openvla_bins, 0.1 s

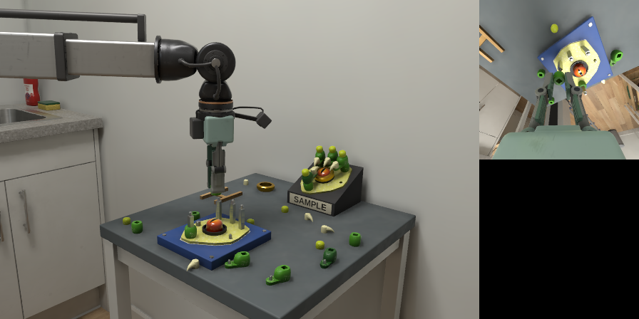R -46 44 838, -2 96 27, 28 26 -92, 20. Base. Camera 366, 1 -96 -27

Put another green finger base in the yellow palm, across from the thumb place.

128 128 128 128 128 128 27 128 128 128
